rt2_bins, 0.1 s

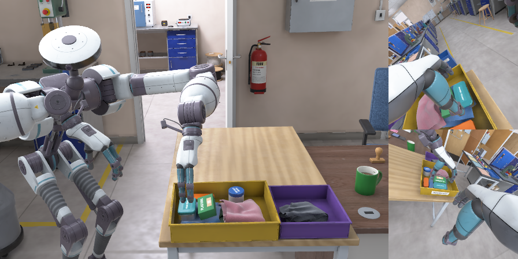R 616 -206 185, -1 10 -99, 99 16 0, 101, tips 21 -2 153, 30 118 155, 6 119 155. L 838 -48 120, 3 -4 -100, -64 77 -5, 104, tips 21 4 154, 30 -120 155, 6 -120 155. Base. Camera 1587 -842 757, -62 69 -37, 76 65 -3

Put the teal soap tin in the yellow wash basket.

0 128 128 128 128 128 128 39 128 128 128 128 128 128 128 128 128 128 128 131 128 127 128 33 128 128 128 128 128 128 128 128 128 128 128 128
